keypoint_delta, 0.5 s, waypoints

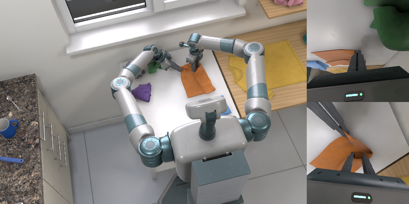R 122 1725 1299, 3 100 4, 57 -5 82, 32. L 21 1728 1298, 62 78 7, -22 9 97, 3. Base. Camera 2536, -7 85 52, 100 8 0

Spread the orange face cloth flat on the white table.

R497514498 L500500500499500505501500496 B500500500
